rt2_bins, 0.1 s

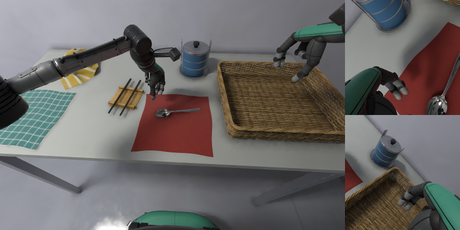R 488 -286 241, 0 0 -100, 96 26 0, 51, tips 15 14 124, 24 80 125, 6 80 126, -10 40 66, -22 39 60. L 548 92 77, -34 7 -94, -90 25 35, 34, tips 15 -22 124, 24 -72 125, 6 -71 125, -10 -40 66, -21 -39 59. Base. Head 3 46. Camera 125 4 490, 62 4 -79, 5 -100 -1

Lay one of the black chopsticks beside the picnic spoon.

0 128 128 128 128 128 128 119 128 128 128 128 128 128 128 128 128 128 128 128 128 128 128 129 132 129 126 125 117 164 128 128 128 128 128 128 128 128 128 128 128 128 128 128 128 128 128 128 128 128
